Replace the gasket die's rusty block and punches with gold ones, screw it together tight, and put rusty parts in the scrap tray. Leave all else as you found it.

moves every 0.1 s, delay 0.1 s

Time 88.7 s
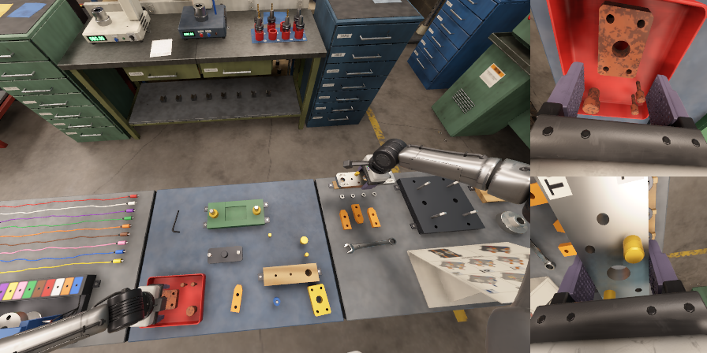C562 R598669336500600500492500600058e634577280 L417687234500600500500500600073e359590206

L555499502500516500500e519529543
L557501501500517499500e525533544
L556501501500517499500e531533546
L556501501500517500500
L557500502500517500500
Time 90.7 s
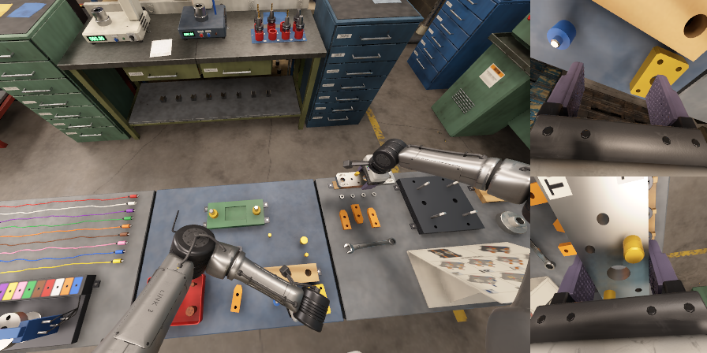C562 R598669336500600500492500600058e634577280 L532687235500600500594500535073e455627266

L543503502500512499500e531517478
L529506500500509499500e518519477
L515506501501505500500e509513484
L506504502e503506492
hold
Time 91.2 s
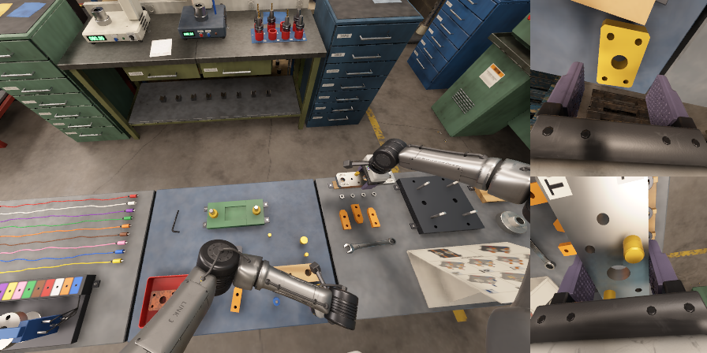C562 R598669336500600500492500600058e634577280 L549689235500600500598500518073e471633258

hold
hold
hold
L501508500
L501517498
L502523498e499513486
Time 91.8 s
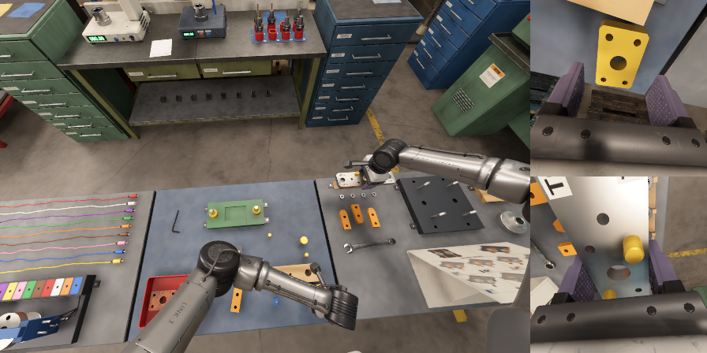C562 R598669336500600500492500600058e634577280 L549691235500600500598500519073e471634257

L501524499e497517481
L501522500e497514484
L500518501
L501511502
hold
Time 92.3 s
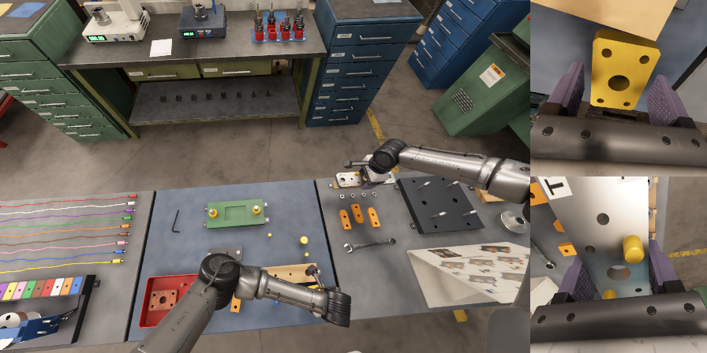C562 R598669336500600500492500600058e634577280 L549702234500600500598500519073e471640250

L501500501
hold
L500500501500500500460
L501500501500500500460
L501500501500500500460
L501499501500500500460
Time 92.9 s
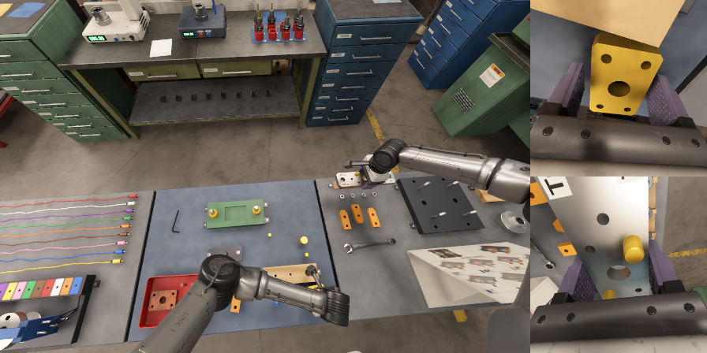C562 R598669336500600500492500600058e634577280 L549703234500600500598500519071e471640249

L500499501500500500460
L500499502500500500490
L501498502500500500490
L501489502500500500490
L501478501
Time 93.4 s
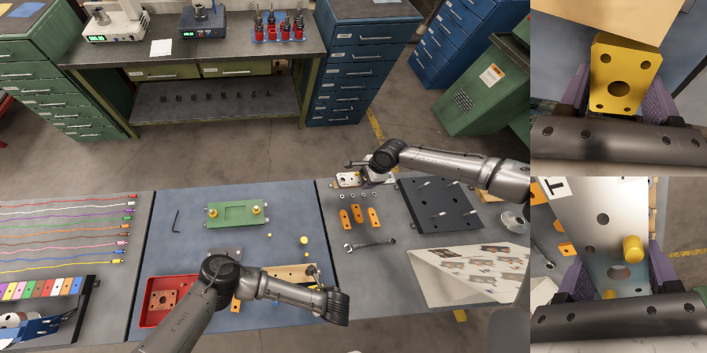C562 R598669336500600500492500600058e634577280 L549703234500600500598500518058e471640249

L502469501
L502463501
L501462502
L499465503
L492469511500495500500
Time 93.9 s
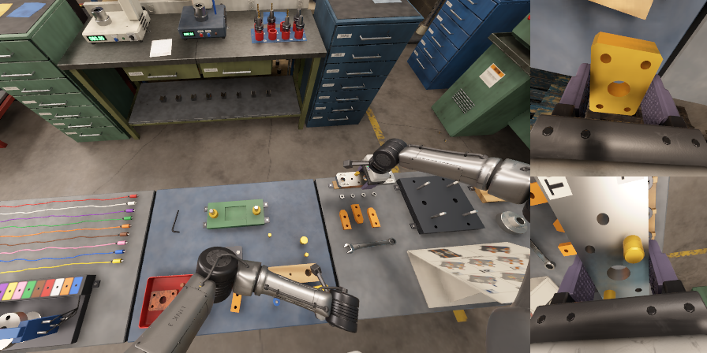C562 R598669336500600500492500600058e634577280 L549687234500600500598500518058e470637254

L482474520500490500500
L472484531500485500500
L466494536500482500500
L464498538501480500500
L465498537501480500500
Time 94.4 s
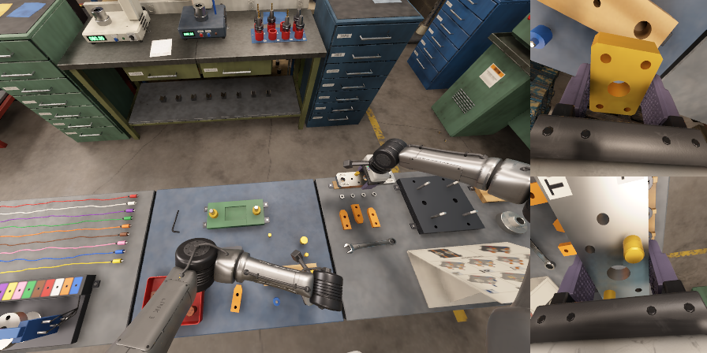C562 R598669336500600500492500600058e634577280 L536679246500600500591500541058e457634259

L465498538500480500500
L465498538500481500500
L464498538500481500500
L464498538500480500500
L464498538500480500500
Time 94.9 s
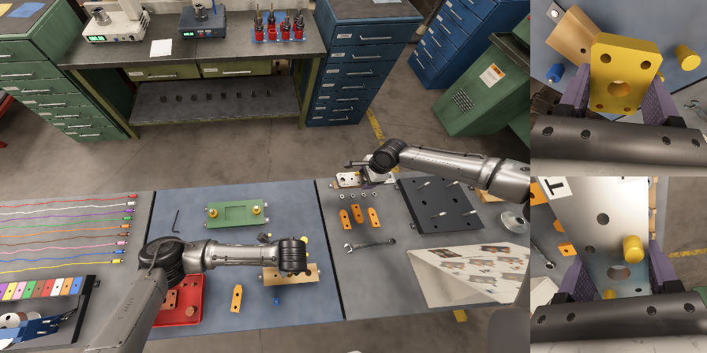C562 R598669336500600500492500600058e634577280 L517679265500600500571500570058e437633260

L464497538501481500500
L464497538501481500500
L464497538500480500500
L464497538500480500500
L464497538500481501500
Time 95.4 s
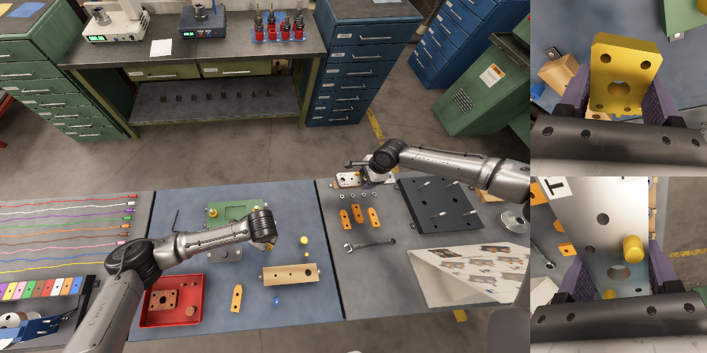C562 R598669336500600500492500600058e634577280 L497679284501600499542500591058e421630258

L464497539500481501500
L465498539500480500500
L464498538501480500500
L465498536501481500500
L469505532500484500500
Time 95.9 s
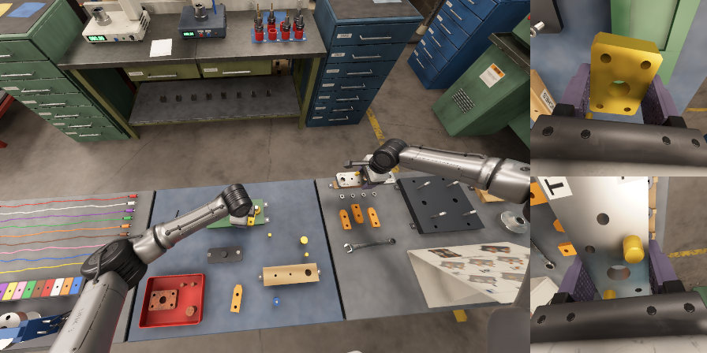C562 R598669336500600500492500600058e634577280 L478679304500600500507500600058e413626257

L477513526500487500500
L487521515
L496524506501497500500
L501523501
L502518501
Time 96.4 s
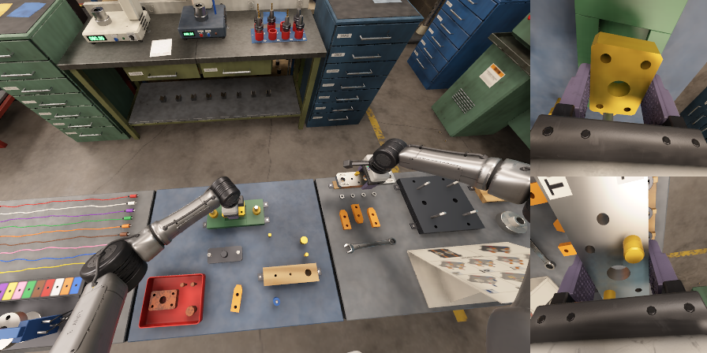C562 R598669336500600500492500600058e634577280 L469689312500600500491500600058e412627256

L502509502
hold
hold
hold
L502499501497500498500
L503501500494500495500
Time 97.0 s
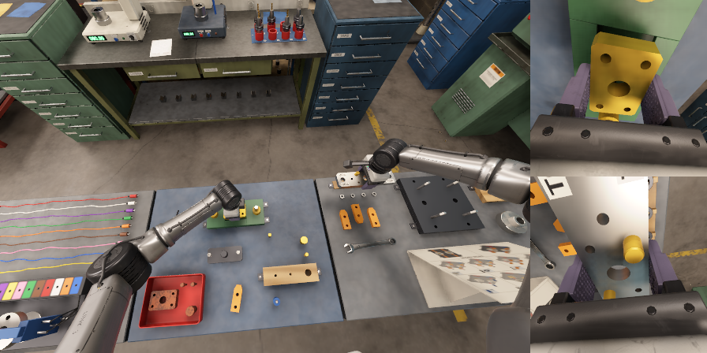C562 R598669336500600500492500600058e634577280 L470693312500600500491500600058e414629255

L503502500
L501502501
L501502502500501500500
L501501502
L500500503
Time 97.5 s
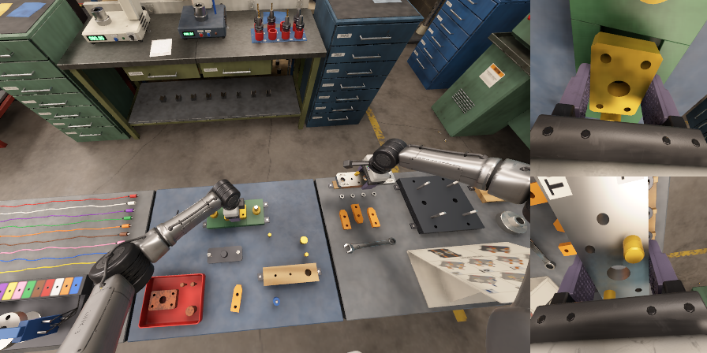C562 R598669336500600500492500600058e634577280 L470696311505600494492506600058e415630255

L497498505
L496497505
L497497505
L499499504502500502500
L499499503504500503500
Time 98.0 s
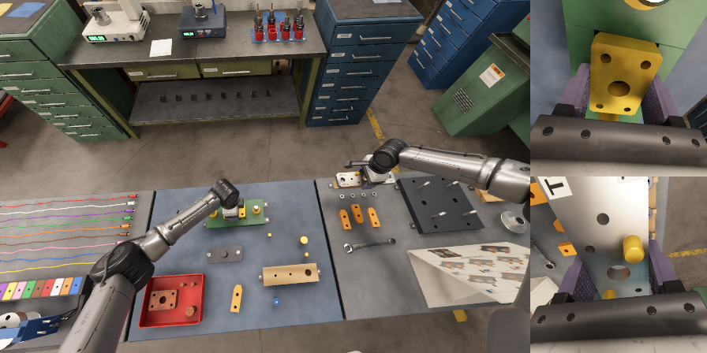C562 R598669336500600500492500600058e634577280 L469697312505600494492506600058e416630256

L499499503504500503500
L500499502504500503500
L500500502
L501500502
L501500501
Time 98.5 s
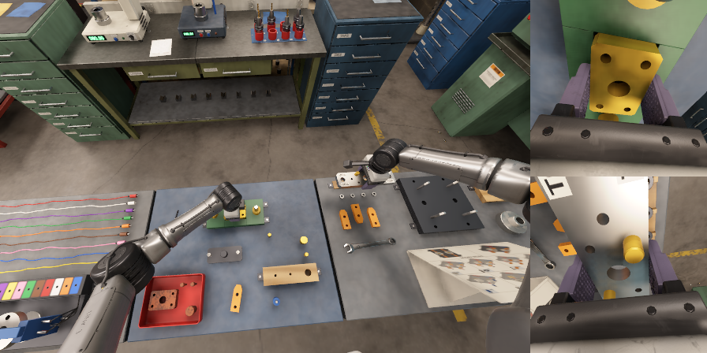C562 R598669336500600500492500600058e634577280 L470698312500600500492500600058e416630255

L501500501
hold
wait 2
L501500502500500500512
hold
hold
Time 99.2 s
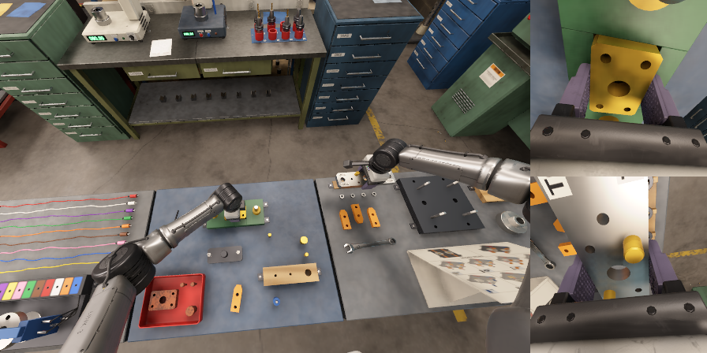C562 R598669336500600500492500600058e634577280 L470699312500600500492500600058e416631255

hold
hold
hold
R495495500 L501494500
R484496499 L501484501
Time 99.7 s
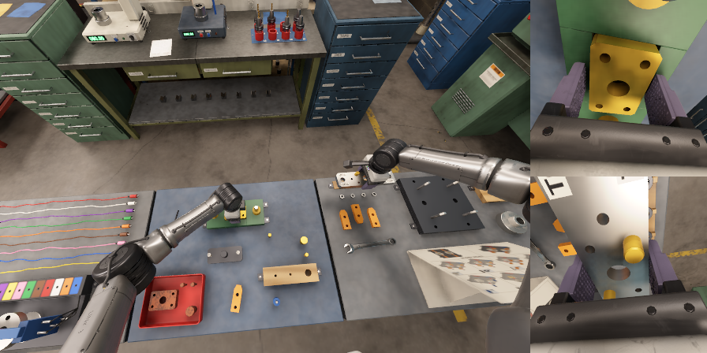C562 R598669336500600500492500600058e634577280 L470699312500600500492500600070e416631255

R470497496 L500475502
R457497494 L499470502
R450498492e481504518 L498467500
R446498491e477503521 L495466499
R445498490e474504522 L483470498
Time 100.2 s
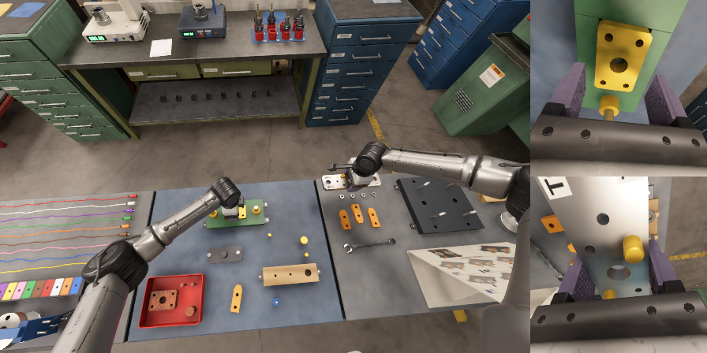C562 R581670333501600500492500600058e629578285 L470687312500600500492500600070e412627256

R445498491500499501500e473505521 L465480494
R445498490e470506521 L451487491
R445499490e467507521 L446491489
R445498491e465507520 L446492489
R446498491e462508519 L446493490
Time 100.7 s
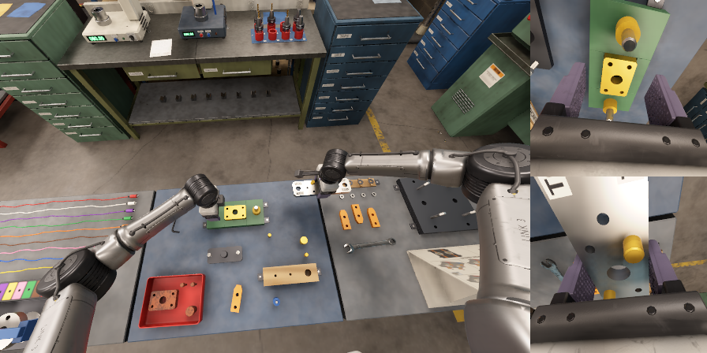C562 R552672328500600500492500600058e613582296 L451676308500600500492500600070e396621249

R446498491e460507518 L445493490
R445499491e458509516 L444493489
R445498491e456509514 L445493489
R445498491e454509512 L445492490
R446498491e453508510 L447493490
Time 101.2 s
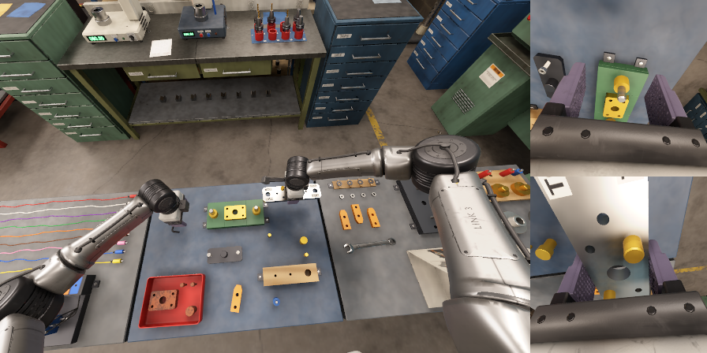C562 R523674322500600500491500600058e592587305 L422673302500600500492500600070e378612235

R445498490e452509507 L449493490
R445498490e451507505 L457494492
R445498491e450508502 L468495494
R446498491e449509499 L481497497
R446498491e451510495 L492499500
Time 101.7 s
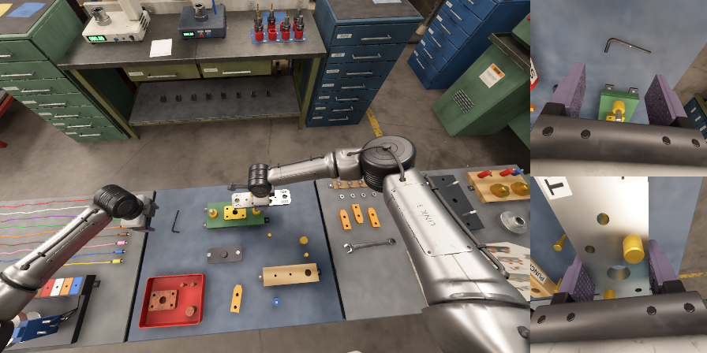C562 R495675317500600500491500600058e567592308 L398669297500600500492500600070e369604224

R450501492e453509493 L498500501
R458505493e458508492
R471509496e470511491
R485511498e482510493
R496512501e492508495
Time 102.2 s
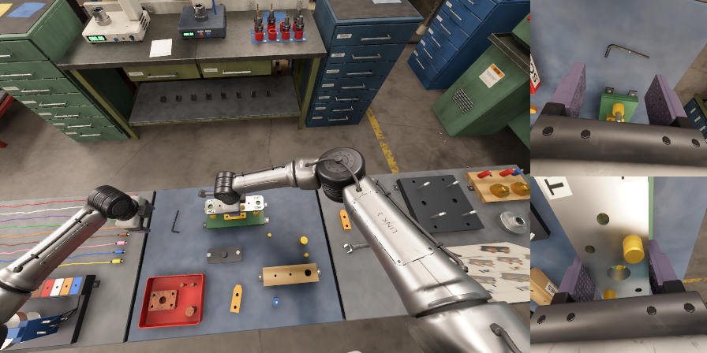C562 R471680312500600500491500600058e544598303 L396669297500600500492500600070e368604223

R501511502e496508497
R501509502e497506498
R500508501e497505498
R500504501e497505498
R500500501e499501500
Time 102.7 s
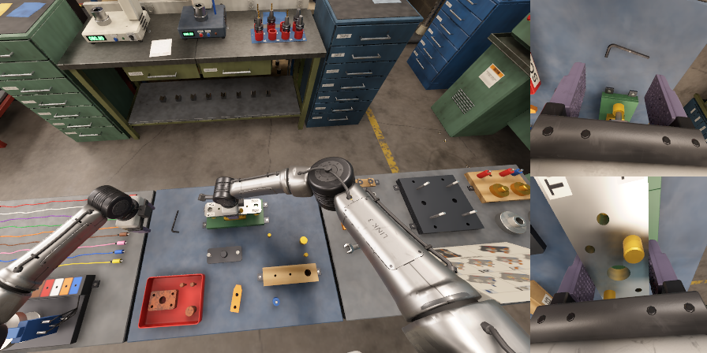C562 R470687312500600500491500600058e541603301 L397669297500600500492500600070e368604223

Re499499500
hold
R501495501
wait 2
L499500500
hold
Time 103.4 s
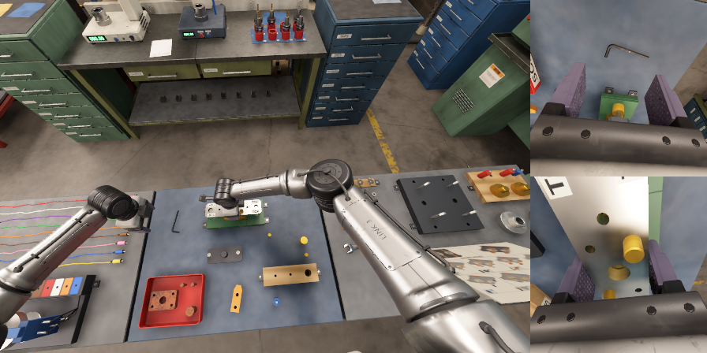C562 R470689312500600500492500600058e541604300 L396669297500600500492500600070e368604223

hold
hold
R501499501
R501504501
R501507501
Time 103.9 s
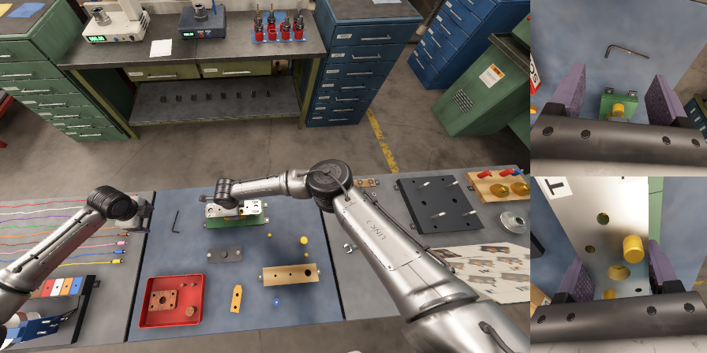C562 R470690312500600500492500600058e541604300 L396669297500600500492500600070e368603223

R501506501
R501506501
R501505501
R501502501
hold
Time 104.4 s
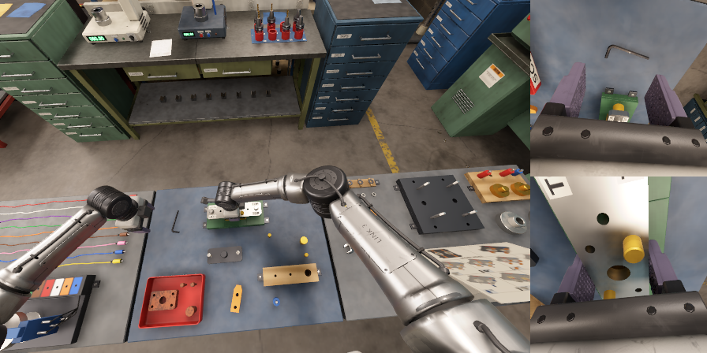C562 R470695312500600500492500600058e539608298 L396669296500600500492500600070e368603223

hold
R501501501500500500512
hold
hold
hold
hold
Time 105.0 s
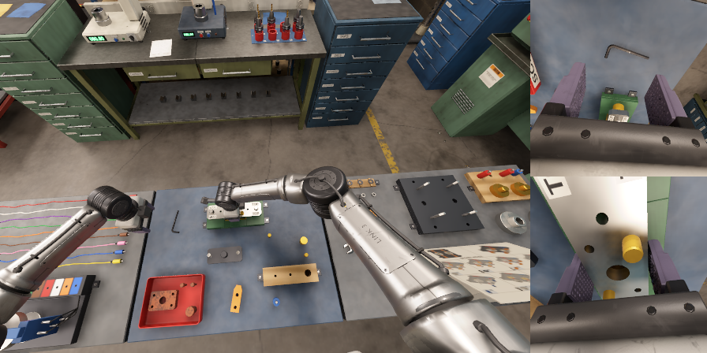C562 R470695312500600500492500600066e539608298 L396669297500600500492500600070e368604222

hold
R501495499
R500485500e503488507
R500476501
R500470501 L500499501
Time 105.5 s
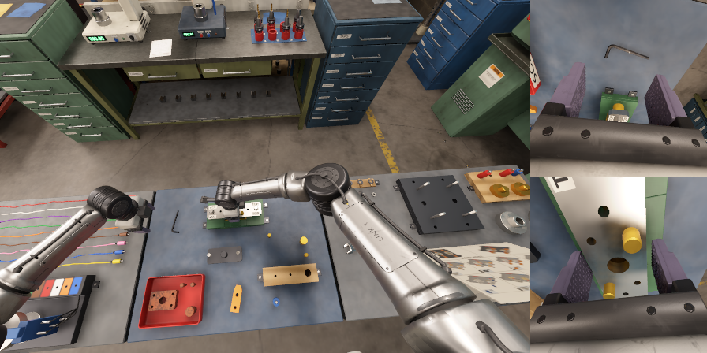C562 R470691312500600500492500600070e540606299 L396669297500600500492500600070e368604223

R508472495
R521478487
R534488479
R542497473e539491509
R545503471
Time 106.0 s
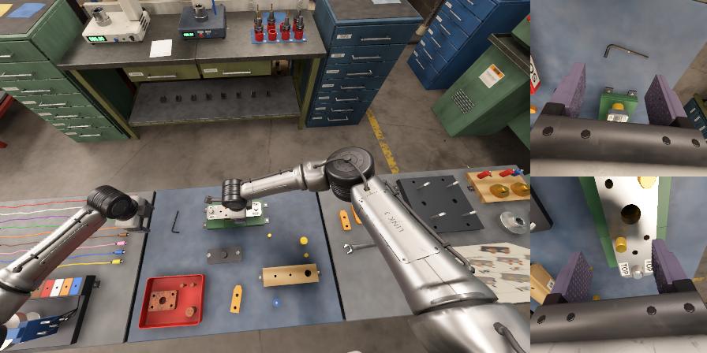C562 R480680306500600500492500600070e551598305 L396669297500600500492500600070e368604223

R547506470
R546507471
R543508473
R534510479
R522513486
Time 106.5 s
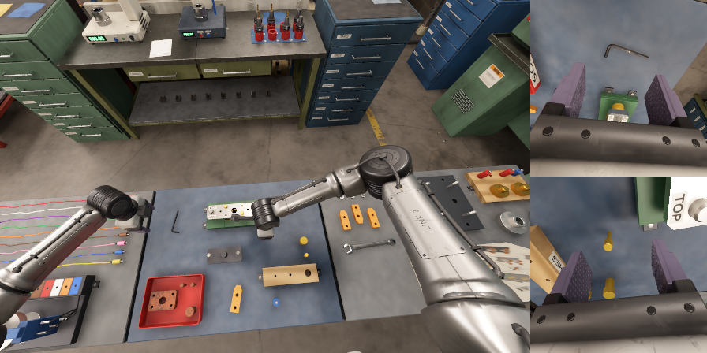C562 R503683292500600500492500600070e572598306 L396669297500600500492500600070e368603223

R510511493
R503506498
hold
hold
hold
hold
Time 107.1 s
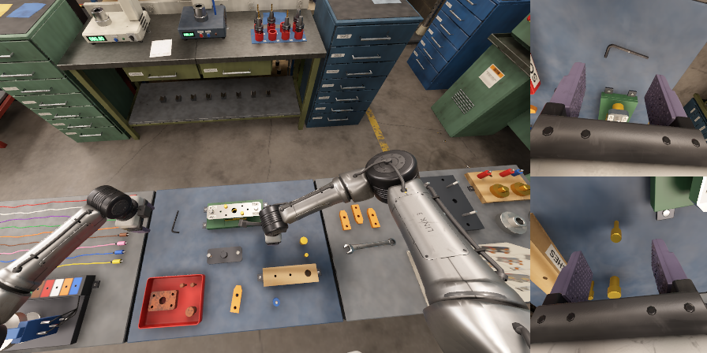C562 R507687289500600500492500600070e577600304 L396669297500600500492500600070e368603223

hold
R499500499
hold
R499500499
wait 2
R500507500500500500460
R500515500500500500460
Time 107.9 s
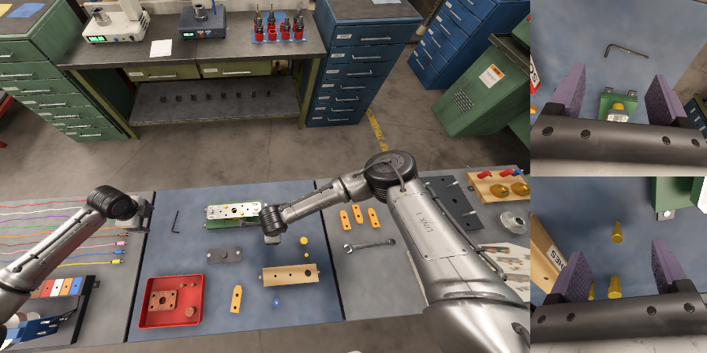C562 R507687289500600500492500600070e576600304 L396669297500600500492500600070e368604223

R500520499500500500460e493509497
R499520499e493509497
R499518500
R500515500500500500465
R500508500
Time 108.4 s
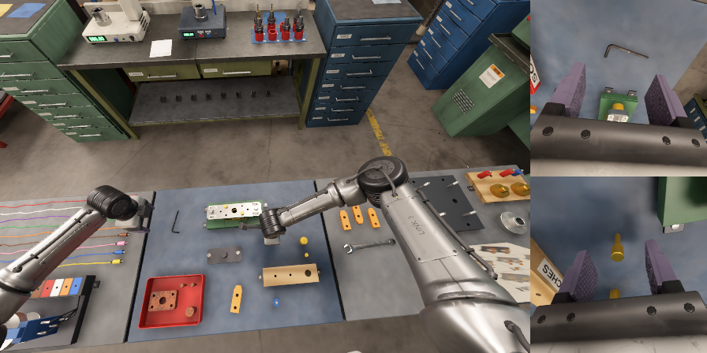C562 R507696289500600500492500600053e574605302 L396669297500600500492500600070e368603223

R500503500
hold
hold
hold
hold
R500500500500500500473
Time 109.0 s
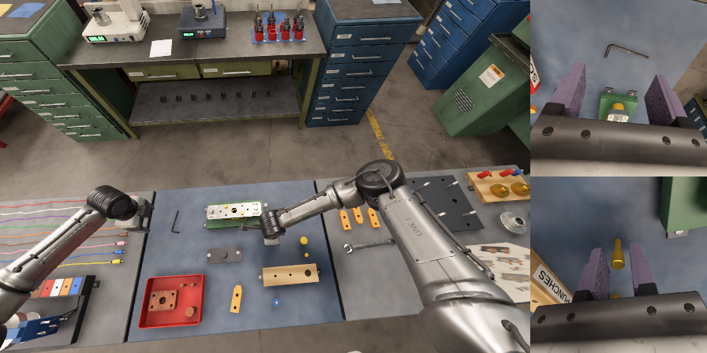C562 R507698289500600500492500600027e573607302 L396669297500600500492500600070e368603223

hold
hold
hold
R500494500
R500484500
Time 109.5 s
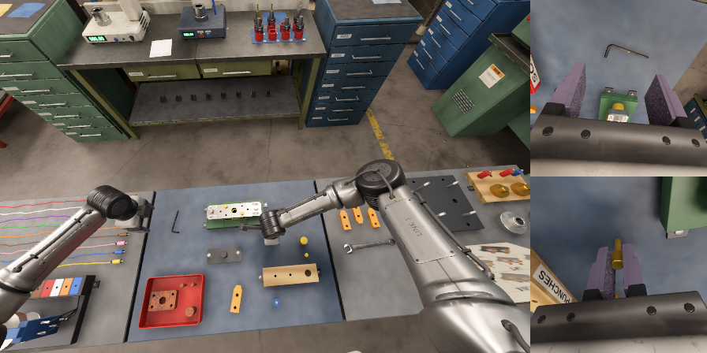C562 R507698289500600500492500600013e573607302 L396669297500600500492500600070e368603223

R500474501
R500469500
R498467502
R495466505
R485470515e491479508
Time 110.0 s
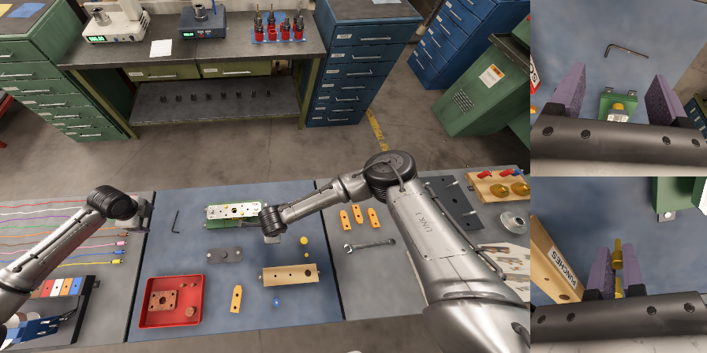C562 R506686289500600500492500600013e576600305 L396669297500600500492500600070e368603223

R473478528e478482508
R463485537
R459488540
R460489540
R461491539
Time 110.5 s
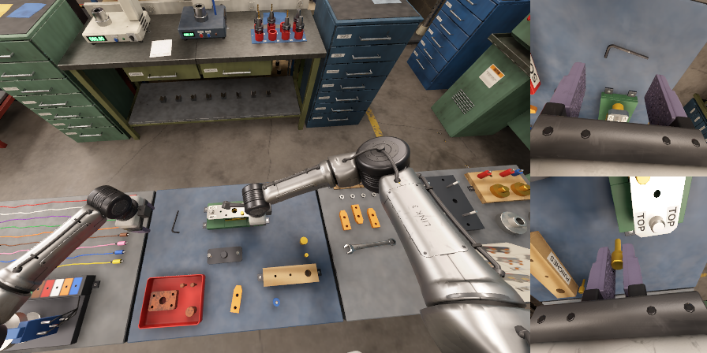C562 R492675303500600500492500600013e565592308 L396669297500600500492500600070e368604223

R469499532
R480511520
R491519509
R497520503
R500514501
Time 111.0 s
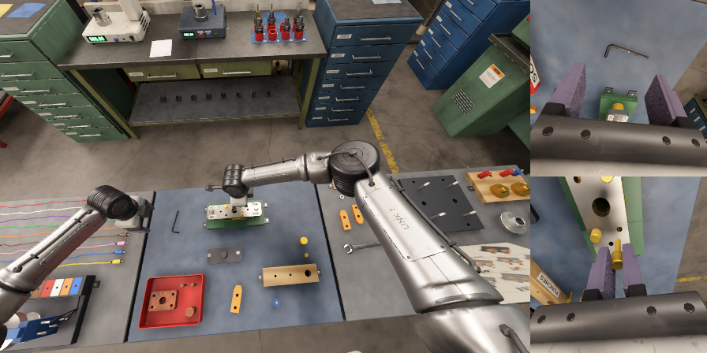C562 R478676317500600500492500600013e552595306 L396669297500600500492500600070e368604223

R501507500
hold
hold
hold
hold
R500502500e497496501
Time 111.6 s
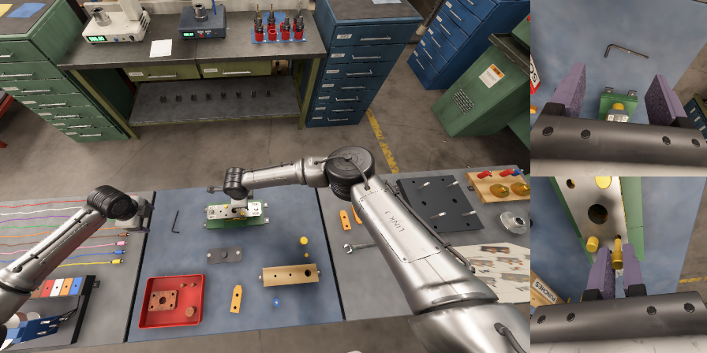C562 R478680317500600500492500600013e551598305 L396669297500600500492500600070e368603223

R500503500e497498500
R500503500
R500504500
R501504500
R500503500
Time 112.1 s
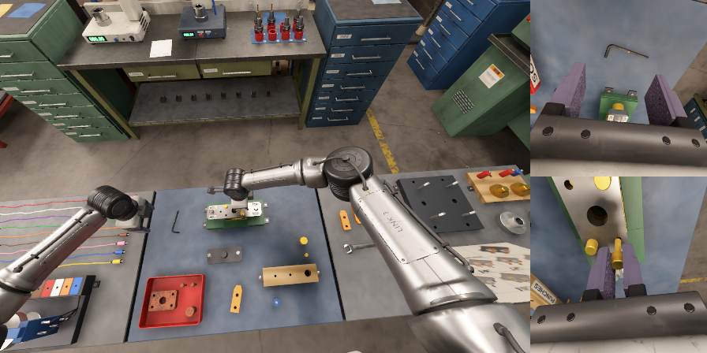C562 R478682317500600500492500600013e550598305 L396669297500600500492500600070e368604223

R500503501
R500503500
hold
hold
hold
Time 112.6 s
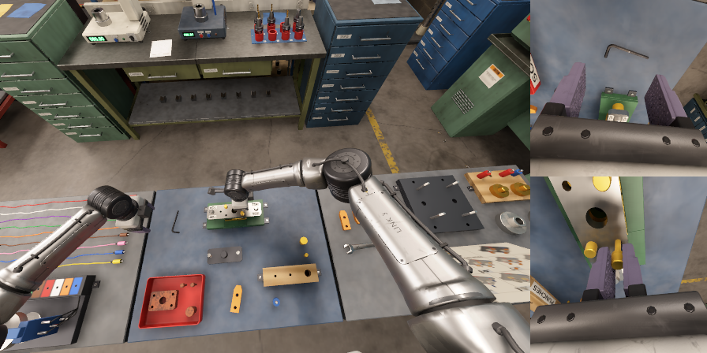C562 R479683317500600500492500600013e550599304 L396669297500600500492500600070e368604223

R500505500
R500510500
R500513500
R500511500
R500509500
R500507500
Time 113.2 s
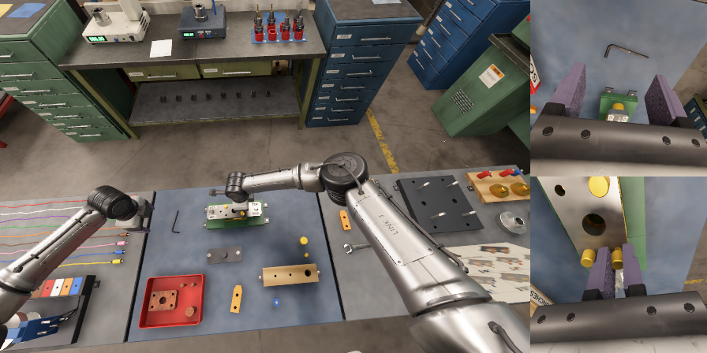C562 R479688317500600500492500600013e549602303 L396669297500600500492500600070e368604223

hold
R500501500
hold
hold
R500500500500500500510
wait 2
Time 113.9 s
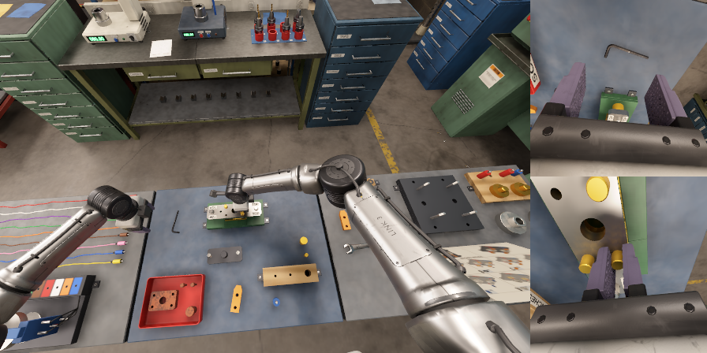C562 R479689317500600500492500600014e548603302 L396669297500600500492500600070e368604223

hold
R500495500
R500485500
R507477497
R518476491
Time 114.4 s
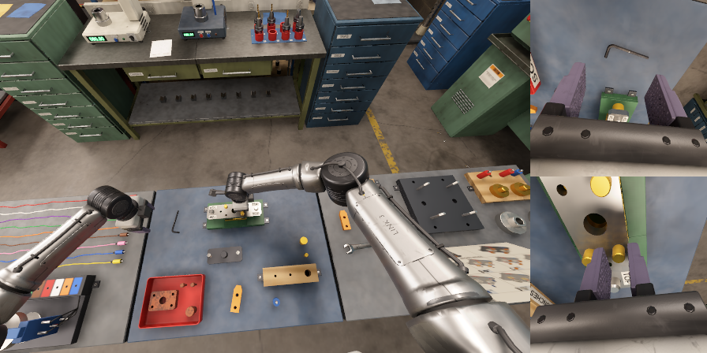C562 R479686317500600500492500600023e549601303 L396669297500600500492500600070e368604223

R531485483e532483510
R542496477e539488507
R548503474e544496502
R551506472e546498499
R550506472e544500496
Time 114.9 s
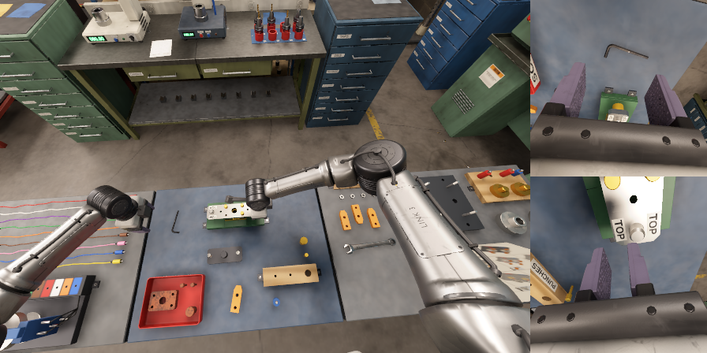C562 R498681306500600500492500600023e567595307 L396669297500600500492500600070e368604223

R549506472
R549506473
R550507473
R549506474
R546506474
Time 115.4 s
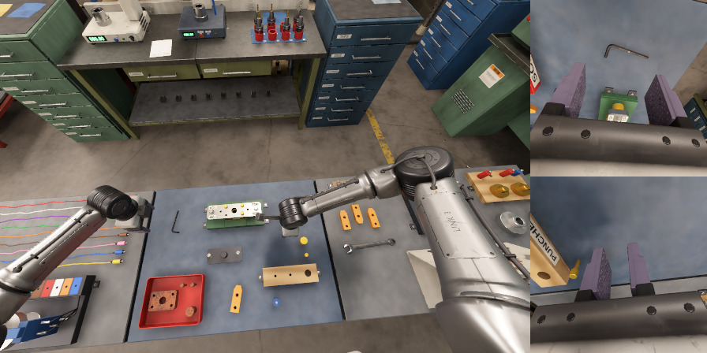C562 R524684292500600500492500600023e591595303 L396669297500600500492500600070e368604223

R538506478e530498488
R527507485e520499491
R514506493
R506504497
hold
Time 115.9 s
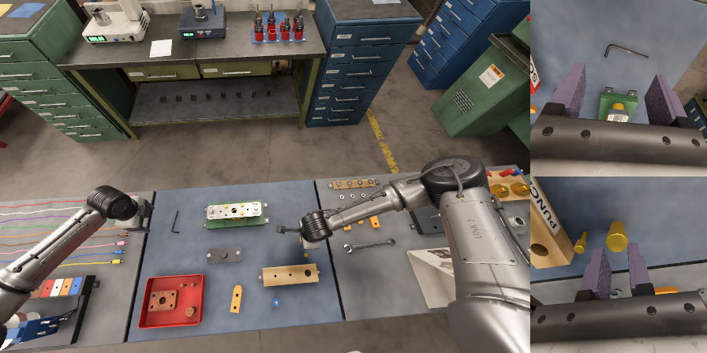C562 R539687284500600500492500600023e605595297 L396669297500600500492500600070e368604223

hold
R500500500500500499520
hold
R500500500500500500500
hold
hold
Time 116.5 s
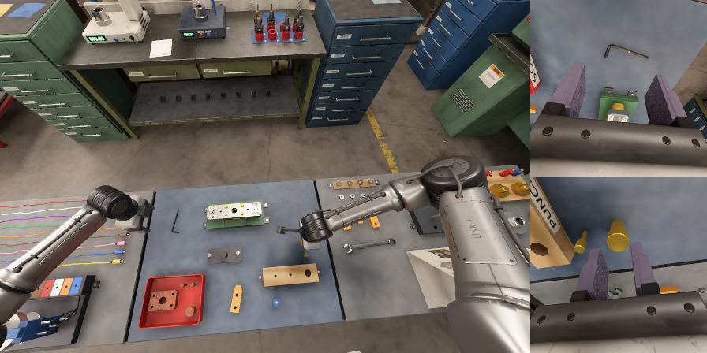C562 R539687284500600500492500600034e605595297 L396669297500600500492500600070e368604223

hold
R499501500
R500507500
R501514499
R501519498
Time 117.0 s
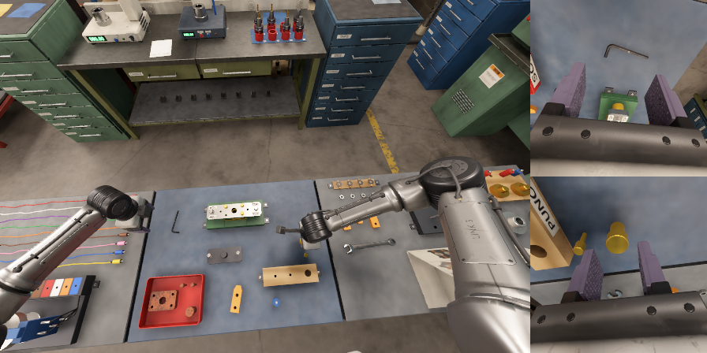C562 R539689284500600500492500600043e605596297 L396669297500600500492500600070e368604223

R500520499
R500518500
R501515500
R501509500
hold
